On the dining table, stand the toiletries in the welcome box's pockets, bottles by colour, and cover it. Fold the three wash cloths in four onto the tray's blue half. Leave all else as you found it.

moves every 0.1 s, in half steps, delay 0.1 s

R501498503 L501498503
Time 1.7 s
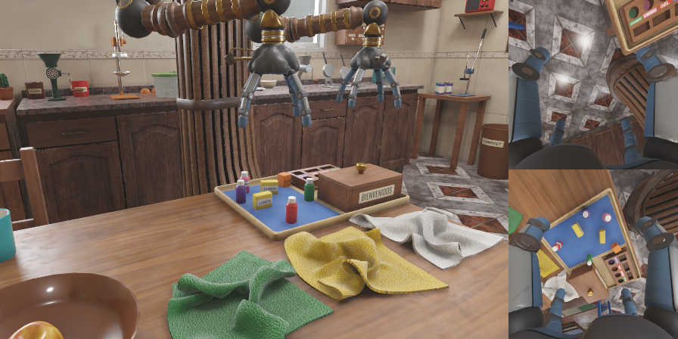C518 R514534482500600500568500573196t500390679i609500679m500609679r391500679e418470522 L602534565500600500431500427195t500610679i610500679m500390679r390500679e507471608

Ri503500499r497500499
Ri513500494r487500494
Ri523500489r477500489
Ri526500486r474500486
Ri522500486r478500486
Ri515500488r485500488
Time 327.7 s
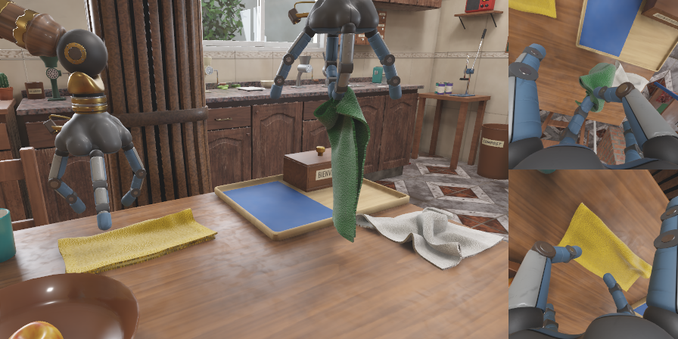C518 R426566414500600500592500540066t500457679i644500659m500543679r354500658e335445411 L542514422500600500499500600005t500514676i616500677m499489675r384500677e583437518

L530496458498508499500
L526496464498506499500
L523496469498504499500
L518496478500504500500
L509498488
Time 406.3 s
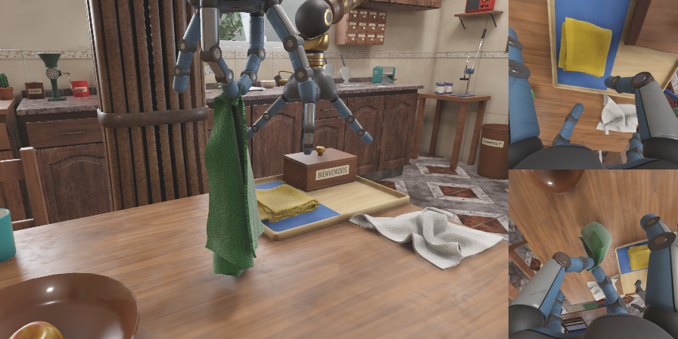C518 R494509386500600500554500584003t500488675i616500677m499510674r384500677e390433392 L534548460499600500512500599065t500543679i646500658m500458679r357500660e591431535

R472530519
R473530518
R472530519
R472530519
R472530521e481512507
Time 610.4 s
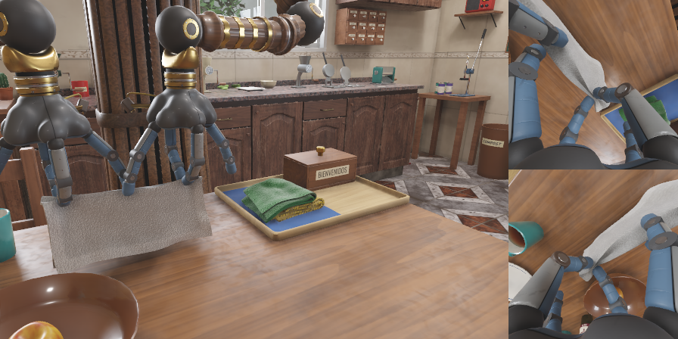C518 R417556392502600502562500422005t500486675i616500677m500511673r384500677e325466439 L466556420498600498438500578003t500513676i616500676m500490675r384500676e534476501

R523498467498500499500 L525498467e503482472
R524498465 L524498465e500482475
R523498467 L523498467
R522498471 L525498469
R519498476 L519498476
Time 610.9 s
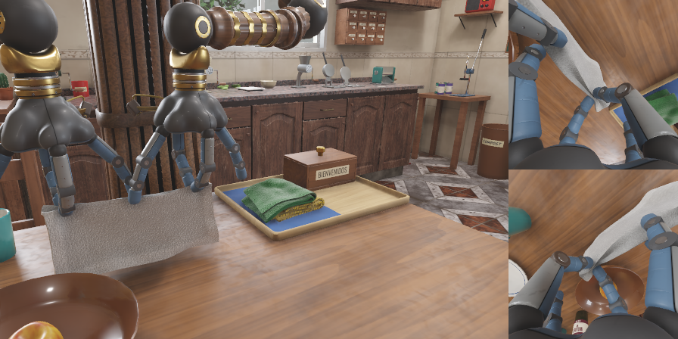C518 R423556382502600502562500422005t500486675i616500677m500511673r384500677e332466432 L472556410498600498438500578003t500513676i616500676m500490675r384500676e535472495

R513498483 L513498483
R507496489 L508498492
hold
R501498502
hold
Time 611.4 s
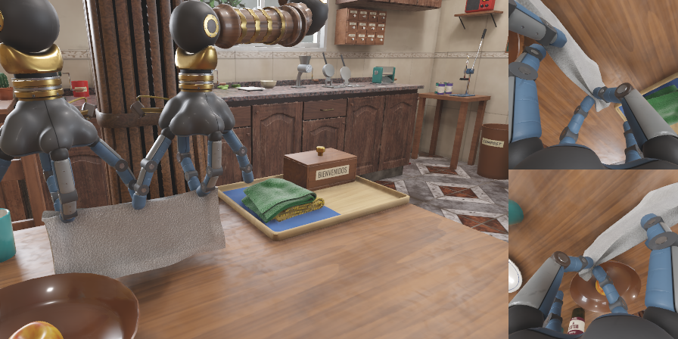C518 R426556378502600502562500422005t500486675i616500677m500511673r384500677e336466429 L475556405498600498438500578003t500513676i616500676m500490675r384500676e534470493

hold
hold
hold
hold
hold
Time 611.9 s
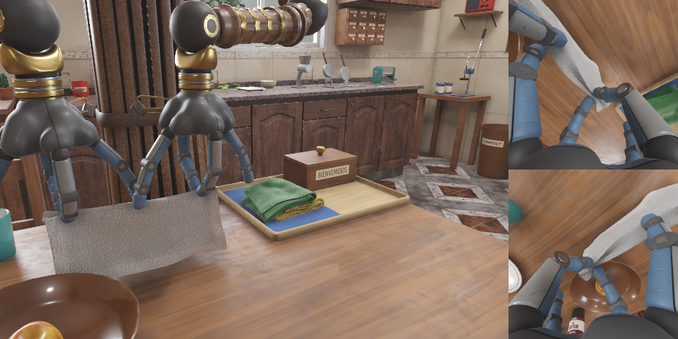C518 R426556378502600501562500422005t500486675i616500677m500511673r384500677e336466429 L475556405498600498438500578003t500513676i616500676m500490675r384500676e534470493

L501498502
hold
hold
hold
hold
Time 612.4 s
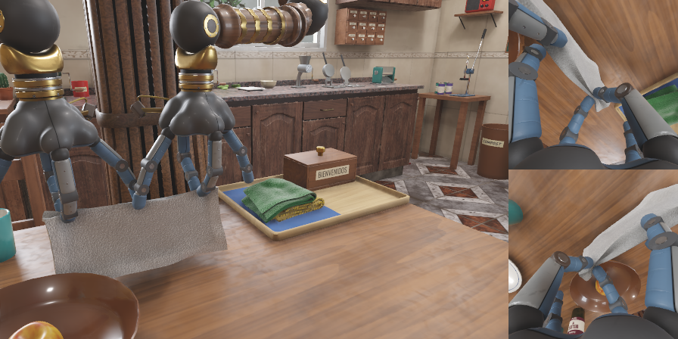C518 R426556378502600501562500422005t500486675i616500677m500511673r384500677e336466429 L476556405498600498438500578003t500513676i616500676m500490675r384500676e534470493

hold
hold
hold
hold
hold
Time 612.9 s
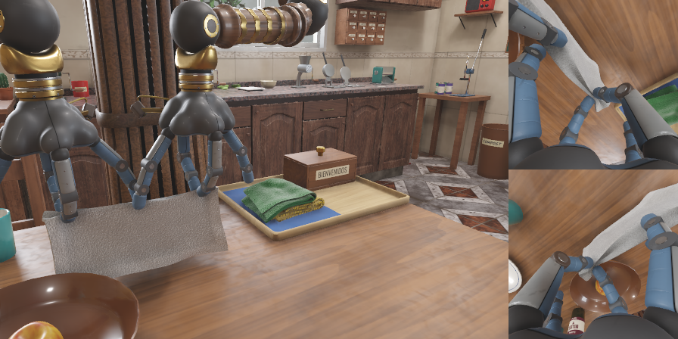C518 R426556378502600501562500422005t500486675i616500677m500511673r384500677e336466429 L476556405498600498438500578003t500513676i616500676m500490675r384500676e534470493

hold
hold
hold
hold
hold
hold
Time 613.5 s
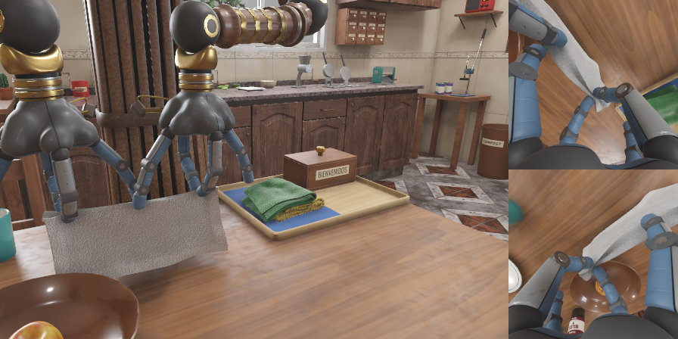C518 R426556378502600501562500422005t500486675i616500677m500511673r384500677e336466429 L476556405498600498438500578003t500513676i616500676m500490675r384500676e534470493

R498488506 L499488504
R498474508 L498476508
R496460509 L497462512e512490493
R495450513e484484492 L496450514
R494444515e484480490 L495444513
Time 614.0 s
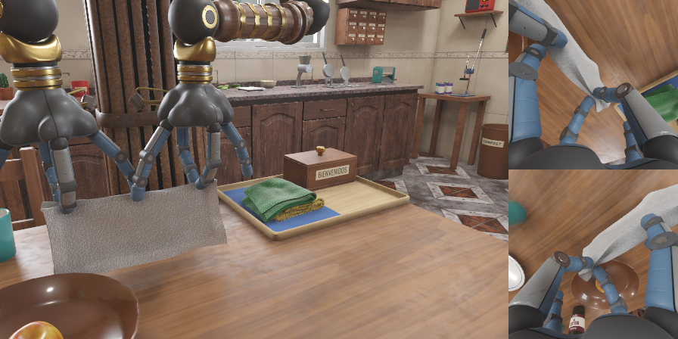C518 R426551379502600501562500422005t500486675i616500677m500511673r384500677e334465429 L475551406498600498438501578003t500513676i616500676m500490675r384500676e536470493

R495446513 L495448513502500501500
R496458509 L495460511
R498472508 L498472508
R500486506 L501484504
hold
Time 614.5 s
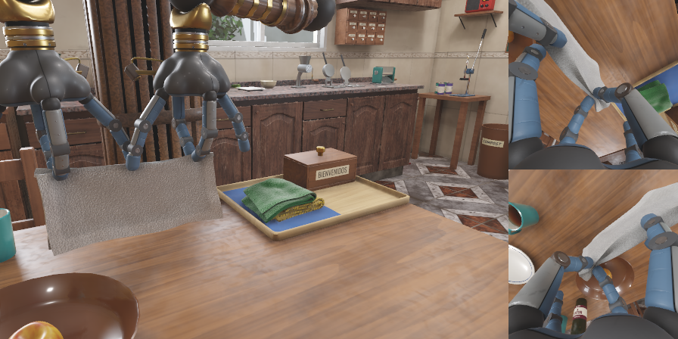C518 R425539381502600501562499422005t500486675i616500677m500511673r384500677e330461428 L474540408498600498438500578003t500513676i616500676m500490675r384500676e539468493

hold
hold
hold
hold
hold
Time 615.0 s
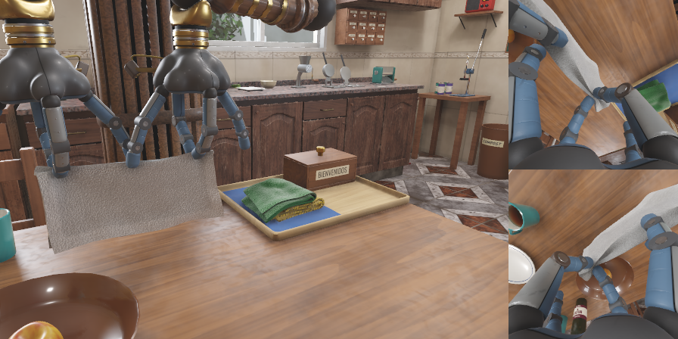C518 R425539381502600501562500422005t500486675i616500677m500511673r384500677e330461428 L474539408498600498438500578003t500513676i616500676m500490675r384500676e539467492

hold
hold
hold
hold
hold
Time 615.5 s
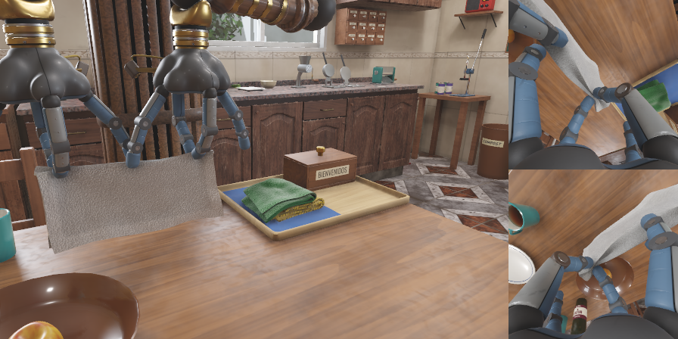C518 R425539381502600501562500422005t500486675i616500677m500511673r384500677e330461428 L474539408498600498438500578003t500513676i616500676m500490675r384500676e539467492

hold
hold
hold
hold
hold
hold
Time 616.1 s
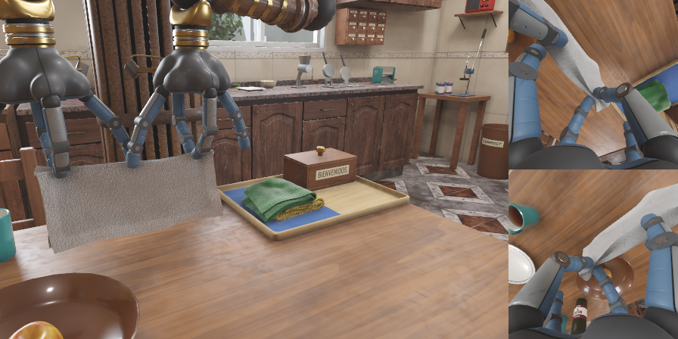C518 R425539381502600501562500422005t500486675i616500677m500511673r384500677e330461428 L474539408498600498438500578003t500513676i616500676m500490675r384500676e539467492

hold
hold
R495454511 L495454511
R491408518 L489408520e514480485
R488378524 L487380526e518470478
